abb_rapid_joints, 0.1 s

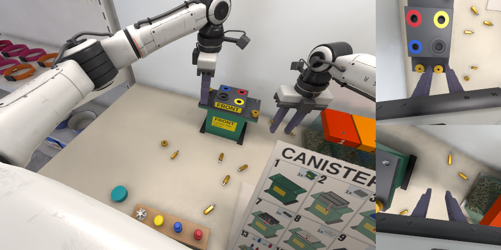R joints 89 14 -96 53 -87 85 23, 601 -128 78, 0 0 -100, 28 -96 0, 39. L joints 84 20 -70 65 77 -104 144, 575 149 156, 0 0 -100, -98 -20 0, 34. Torso joints 395. Base. Head 23 49. Camera 142 30 511, 61 26 -75, 39 -92 0
T_ROB_R: MoveAbsJ [89.3,14.4,-95.9,53.2,-87.0,84.8,22.5], vmax, fine, tool0;
T_ROB_R: g_MoveTo 39.3;
T_ROB_L: MoveAbsJ [84.3,20.5,-70.0,65.3,77.3,-103.9,144.1], vmax, fine, tool0;
T_ROB_L: g_MoveTo 34.1;
Set_torso [395.0];
Set_base [0.0,0.0,0.0];
Set_head [22.9,48.6];

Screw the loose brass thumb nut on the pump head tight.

T_ROB_L: MoveAbsJ [84.1,20.4,-69.8,65.2,77.2,-104.0,146.4], vmax, fine, tool0;
T_ROB_L: g_MoveTo 0.0;
Set_base [-0.2,0.0,0.0];
